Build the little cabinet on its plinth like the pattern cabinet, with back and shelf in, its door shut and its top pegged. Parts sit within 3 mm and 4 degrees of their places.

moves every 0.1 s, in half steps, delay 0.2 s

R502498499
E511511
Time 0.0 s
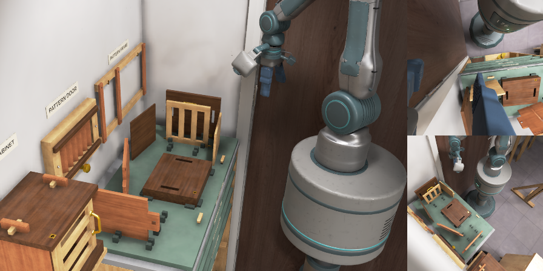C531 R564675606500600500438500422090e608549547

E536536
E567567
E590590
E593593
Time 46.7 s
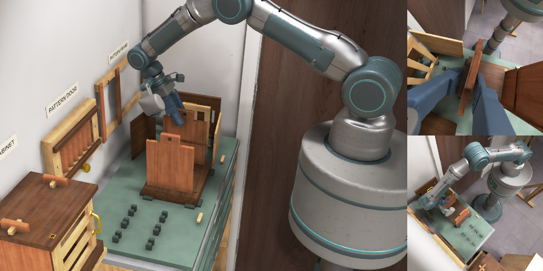C531 R492691579548587488476500403026e529580548

R463440525495486505497
R474470532492476510500
R488500537490470514500
R497514539490468515500
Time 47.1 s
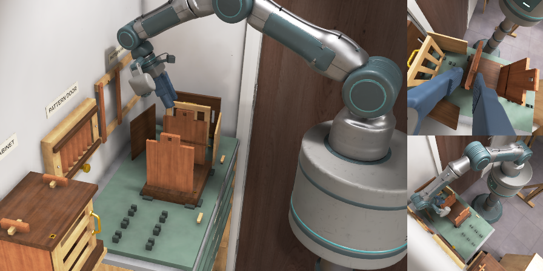C531 R483677582546588489481498402026e529579547

R496518536491468516500
R493518534492466516500
R491518531493466515500
R489516529494466515500
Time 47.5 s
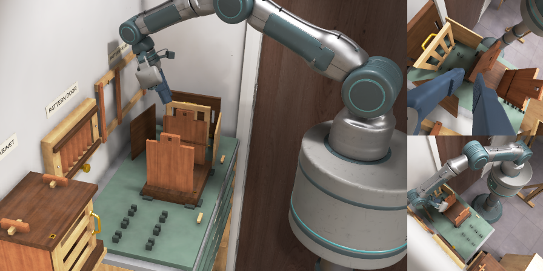C531 R480679590539592492504490401023e531580550

R486514528497466516500
R483512524497466516500
R480512525496466516500
R480510526496464514500
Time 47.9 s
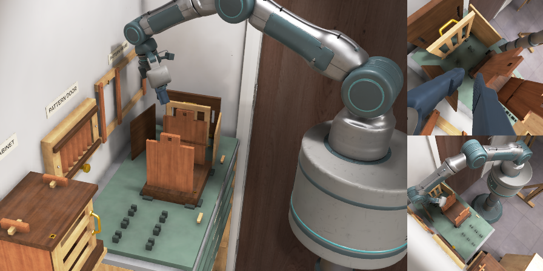C531 R477682597530595496530487406023e532581552

R480510526497464514500
R480508525498466515500
R479504527497466515500
R478502528497466513500
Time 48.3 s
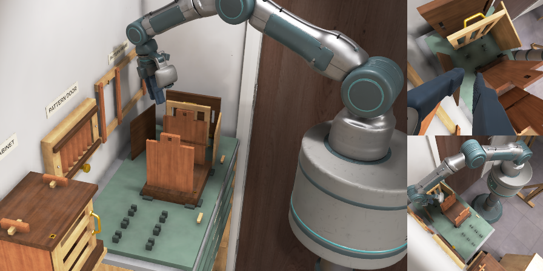C531 R473685602521598500555489417023e532582554

R479504530498466514500
R479504530497466514500
R478506530496466514500
R479514529495466514500
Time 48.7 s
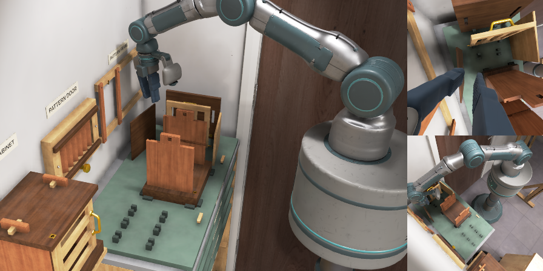C531 R468687609511599502575493434023e533584557

R484522523496472512500
R490532515500482507500
R496530505500492504500
R501518497
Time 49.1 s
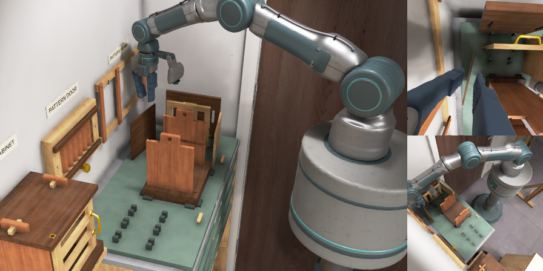C531 R463690615501600500588499453023e534590561

hold
hold
hold
hold
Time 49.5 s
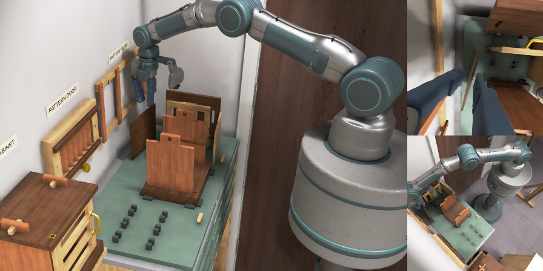C531 R462695616499600500590501457023e533593562

hold
R503498496
hold
R503498496
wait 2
R504520498
R505542497500498500500
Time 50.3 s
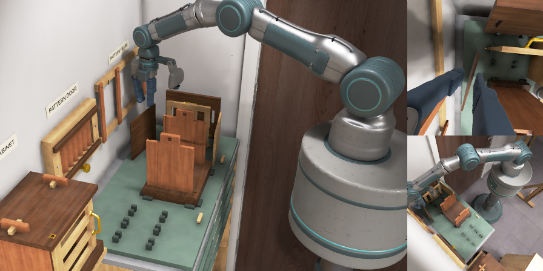C531 R462695615499600500590501456023e533593562

R505554497
R502546499500500500500
R500526500
R498508501
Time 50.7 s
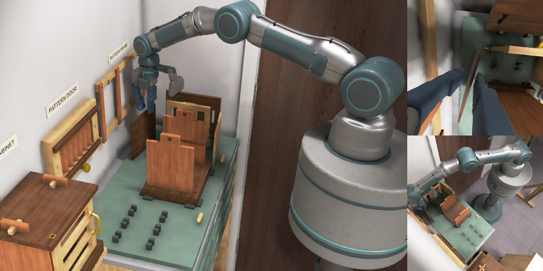C531 R462704615500600500590500457023e532598562

hold
hold
hold
R502496499500500500477
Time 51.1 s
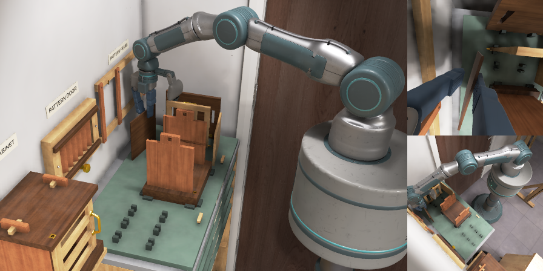C531 R462706616500600500590500457023e532603563

hold
hold
hold
hold
R503496496
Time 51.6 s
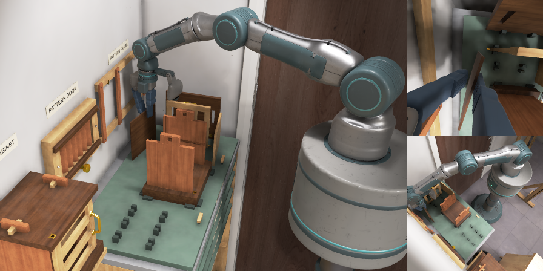C531 R461706616500600500590500457005e532603563

hold
hold
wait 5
R504476498
R504454498
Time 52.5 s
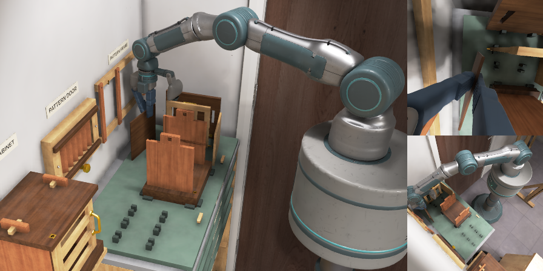C531 R461706616500600500590500457004e532603563

R504436494500502500500
R506428484500504500500
R508414465500510500500
R509404446500518500500
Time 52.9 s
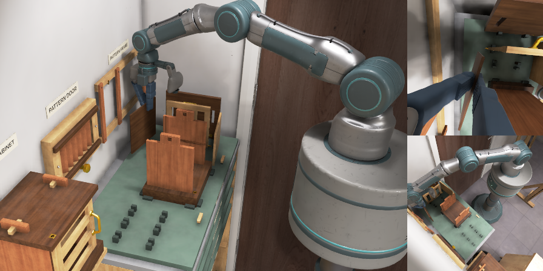C531 R462697615500600500590500456004e532597562

R512402433502522499500
R511406427501524497500
R511408424499524498500
R512412423499526498500
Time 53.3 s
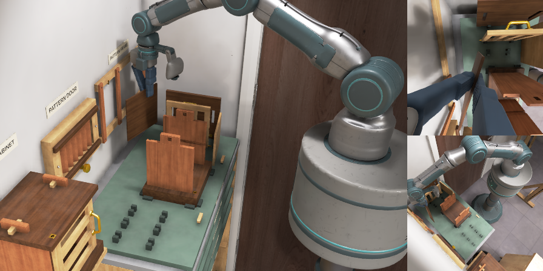C531 R463678604499600501583501445004e535577555

R513412422499528498500
R513414419499528498500
R513416417500528500500
R515420415500528500500
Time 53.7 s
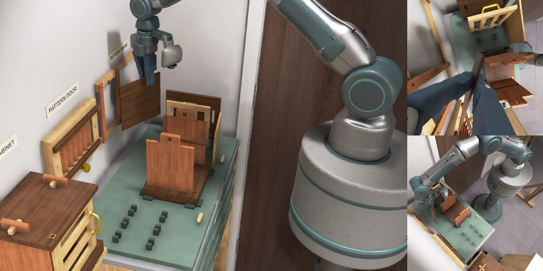C531 R465660588500600501571501430004e540559544

R518424412500530500500
R518428408498532499500
R518436403498532499500
R518446401498534499500
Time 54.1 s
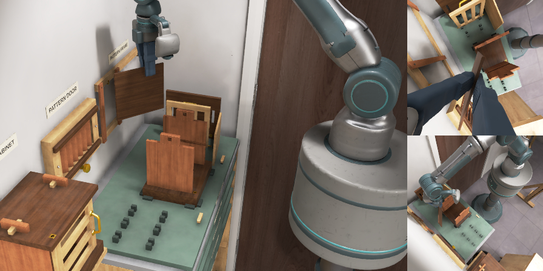C531 R468644570500600502554502416004e547545533

R519472395498536499500
R518502392500536500500
R514534397499534502500
R512554403498532501500
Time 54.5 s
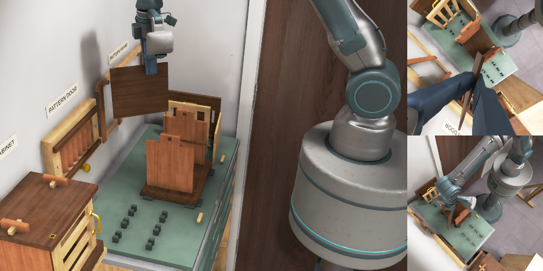C531 R471636548501600502531501405004e554535521

R511570414498530502500
R511580423498526502500
R510586429498524502500
R508588432498522502500
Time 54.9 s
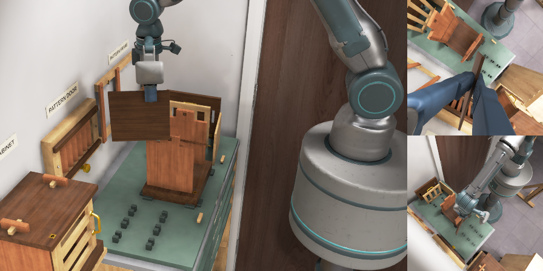C531 R473649528501600501508501400004e553534513

R507590436500520502500
R507592438500520502500
R506594440498520502500
R506594441498520502500
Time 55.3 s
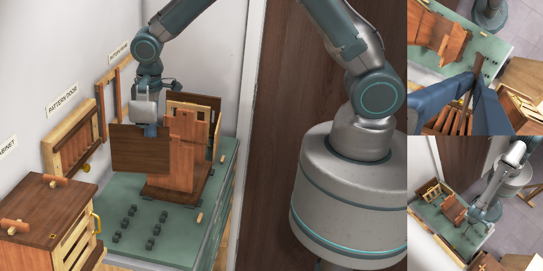C531 R473668514501600501492501400004e546540508

R505592447498518502500
R506588454500514502500
R506572472500508502500
R504552489
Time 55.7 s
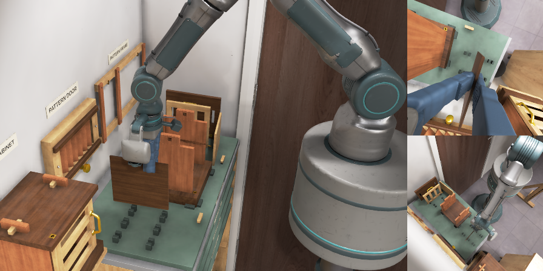C531 R474689502501600500478500402004e536549502

R504526499498502500500
hold
hold
hold
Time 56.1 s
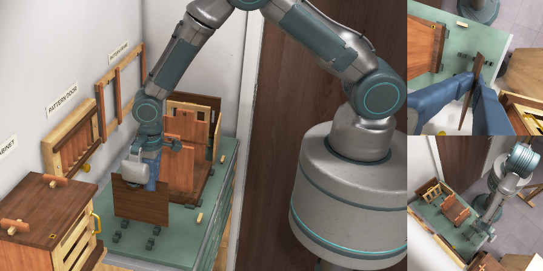C531 R474699499500600500475500403004e530557500

hold
hold
R500496502
R501496504
hold
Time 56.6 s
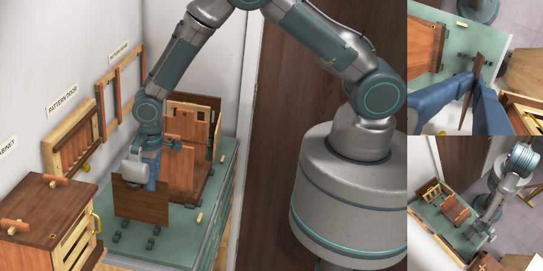C531 R474699499500600500475500403004e530557500

hold
hold
R504498499500500502500
R503502497
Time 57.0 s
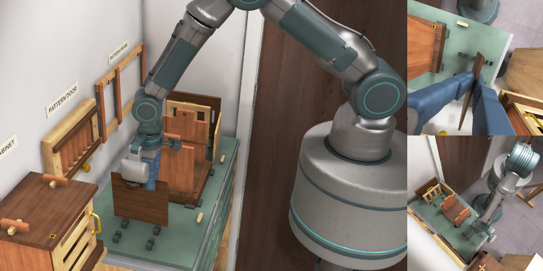C531 R474699500500600500475500403004e530557500

R503504497499498502500
R504504499
R504504499
R504506499
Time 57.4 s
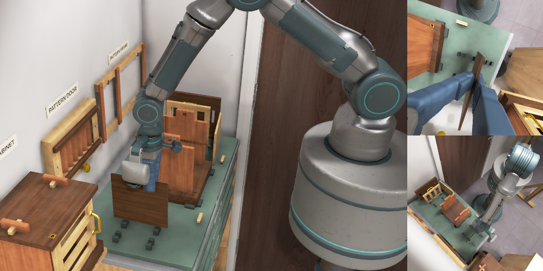C531 R474700499499600500476499403004e530557500

R504508499
R502508501
R502508501
R502508501
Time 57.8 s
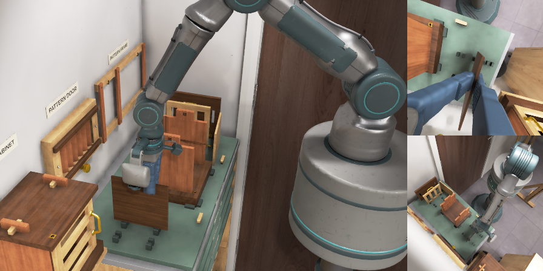C531 R474702499499600500476499403004e529558500

R502510500
R502508500
R504508499
R504508499
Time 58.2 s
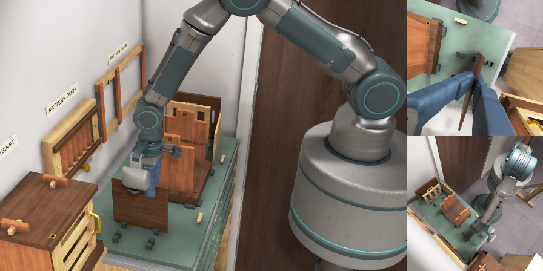C531 R474705499499600500476499403004e528560500

R504506501
R502502501
hold
hold
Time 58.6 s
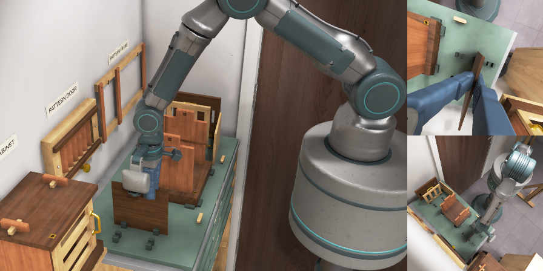C531 R474706499499600500476499403004e527562500

R502496500
hold
hold
hold
R504498501500500500514
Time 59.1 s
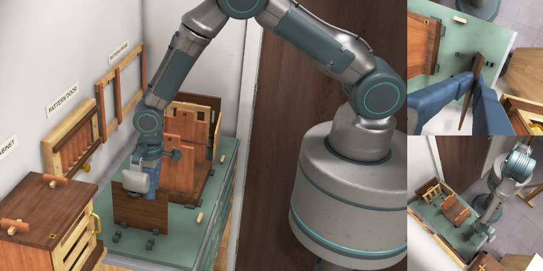C531 R474706499499600500476499403004e527562500

hold
hold
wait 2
R501498496
R500498490
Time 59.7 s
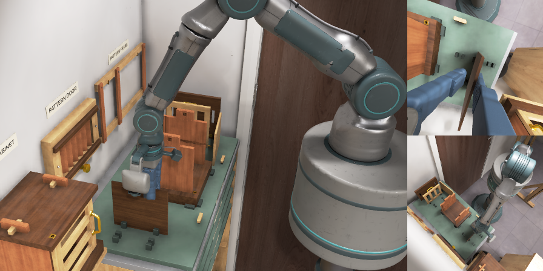C531 R474707499499600500476500403020e527562500

R502480489
R503456495500500502504
R513434493498502507500
R525424486497502511500
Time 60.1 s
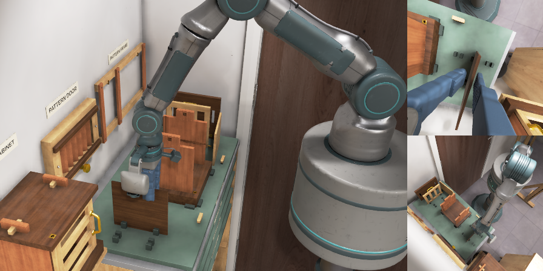C531 R474706498500600500476500403020e527561499

R548448476495504520500
R564486467495506530500
R572518468497506536500
R570530474501506539500
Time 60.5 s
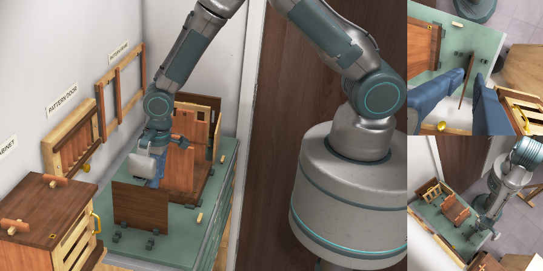C531 R478693495491600498474495403024e537548498

R559540480505506538500
R547548483508506537500
R533552491512506536500
R521548499515504537500
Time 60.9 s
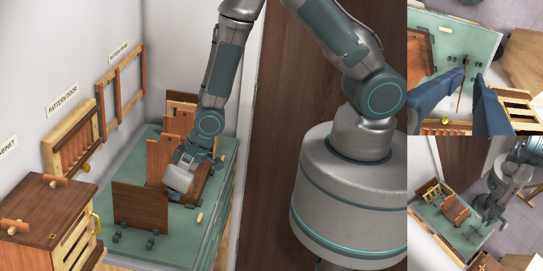C531 R492699489464593499472489405024e539546492

R512538509517504536500
R508528516517504536500
R505518519518502538500
R505512519520500537500
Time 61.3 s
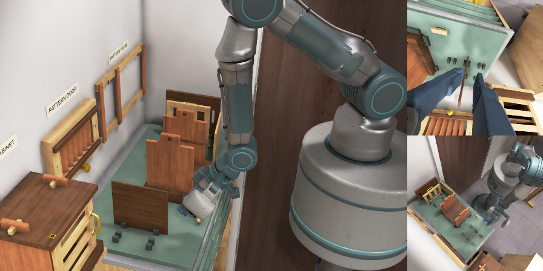C531 R497710488442581510471491405024e529562480

R499508515519498536500
R492504509518496534500
R482508508512496525500
R473512508507496517500
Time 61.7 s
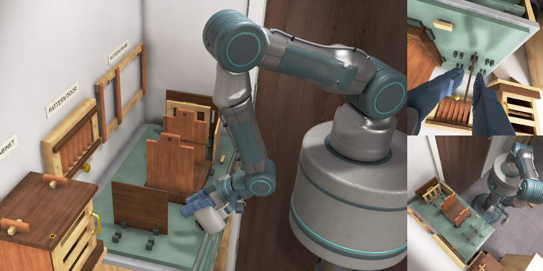C531 R497713492424562520473497404024e522582470

R477510508
R491504504
hold
hold
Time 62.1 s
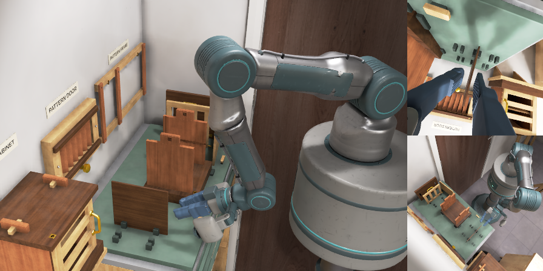C531 R493716494416550521475500403024e519594470

hold
R489506505
R475516508500500502500
R464522511
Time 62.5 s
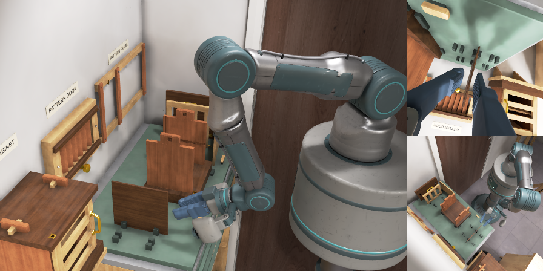C531 R492716494416550521476500403024e519594470

R462522512
R465520509
R473516507
R485508508
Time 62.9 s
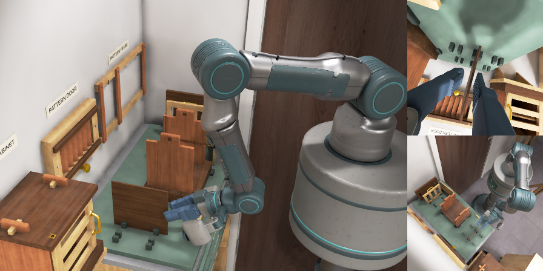C531 R485720496416549521475500403024e516597475

R498500509
hold
hold
hold
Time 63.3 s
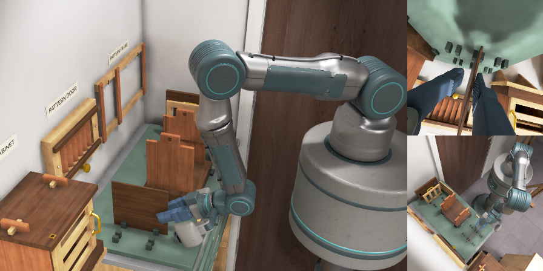C531 R481723497416549521475500403024e515599478

R504498499500500500476
hold
hold
R502496501
hold
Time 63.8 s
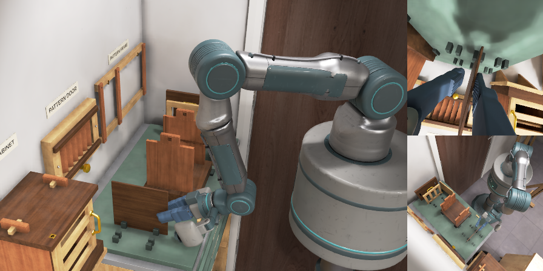C531 R481723497416549521476500403016e515599478

hold
hold
hold
R504478501
R502460501
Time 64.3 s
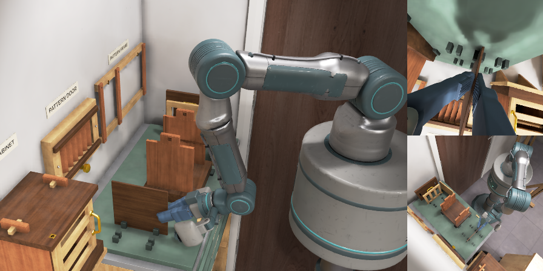C531 R481723498416550521475500403004e515599478

R501444506498502499500
R501440512495506497500
R499446527489514490500
R497458538483520486500
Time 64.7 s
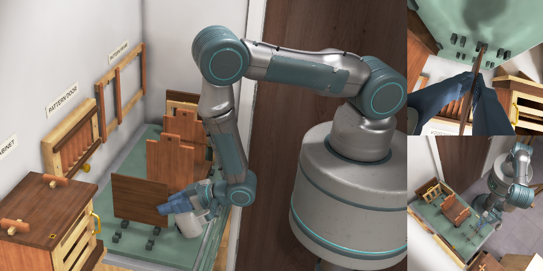C531 R481715498417551521475499403004e517591479

R494466542478524485500
R494468540476524484500
R492470536475522484500
R492470531476522485500
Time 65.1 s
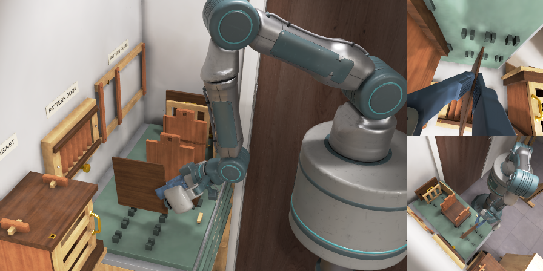C531 R480707506426562525460490409004e521574487

R492468526474522485500
R491466523473522486500
R489464521474522486500
R489464523474522486500
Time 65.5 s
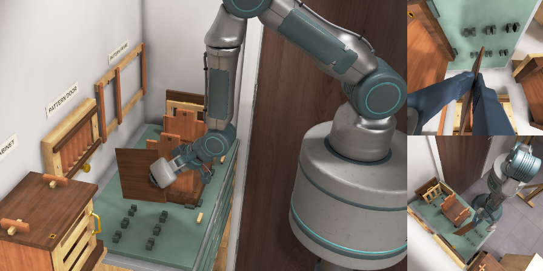C531 R477701512438575523444479420004e528560496

R489462525473522485500
R491458528473522486500
R492454529473522486500
R492452531475522486500
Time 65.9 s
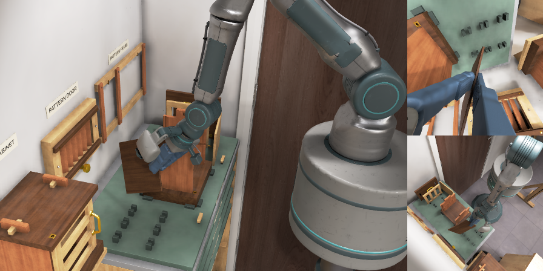C531 R474694517450585517430471435004e536549504

R490448533473522486500
R490446535473520488500
R489442541472520489500
R486438546473522488500
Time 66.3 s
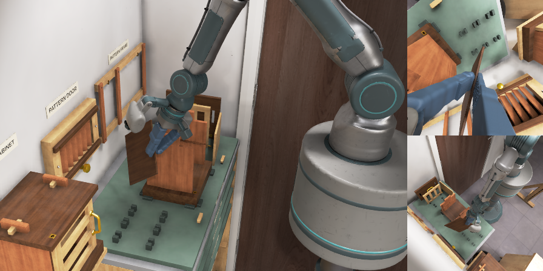C531 R472684524461592506417468454004e544542511

R483432553472522489500
R482430557472522490500
R484428560472520489500
R487428559472520489500
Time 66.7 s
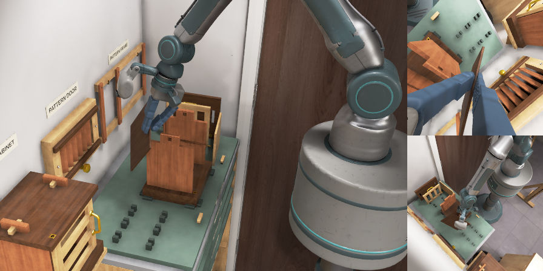C531 R468671534469595492409468474004e549539519

R494432556470520487500
R499438553472520487500
R507444549472520486500
R516452546473520483500
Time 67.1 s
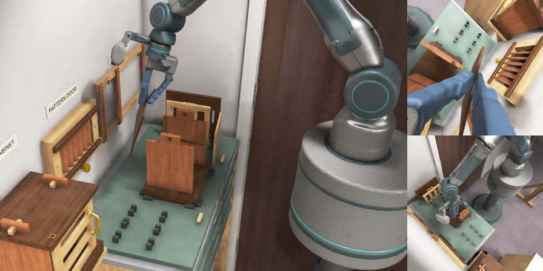C531 R465656546475594476404473495004e552539528

R524462541475520481500
R530470536476520480500
R532480532477518481500
R529490531480516482500
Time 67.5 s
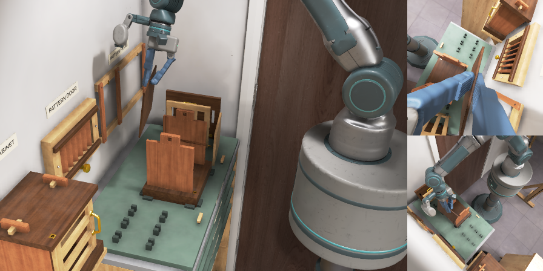C531 R468648556482591461402487513004e552542537

R522514521488512488500
R510528508495506495500
R504522499
R504506499500500500500
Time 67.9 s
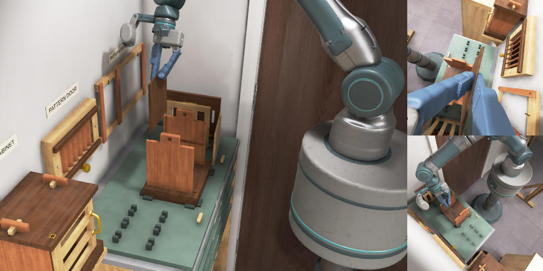C531 R473648562487587452403499525004e551547544

R504498499
hold
hold
R500500498
R500502498
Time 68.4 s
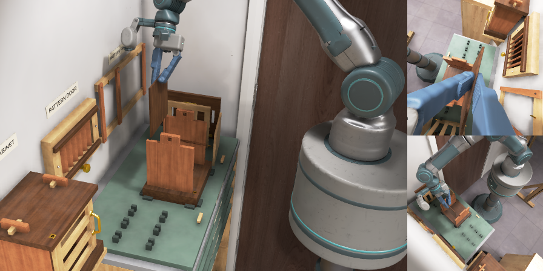C531 R473650562487587452403500525004e551548545

R500504498500500502500
R502504500
R502504500
R502506500
